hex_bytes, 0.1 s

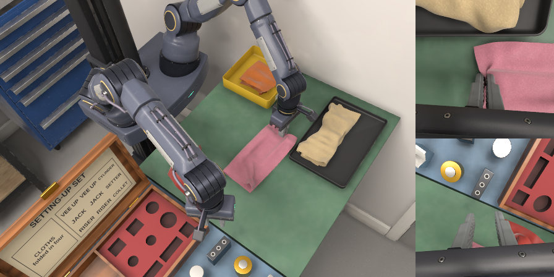R -78 909 351, 0 100 0, -99 0 15, 30. L 146 1077 725, -5 100 -6, -69 -8 -72, 4. Camera 1091, -9 83 55, 99 10 0

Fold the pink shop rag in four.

800800800800800800BA88018027E680B7FF800F32
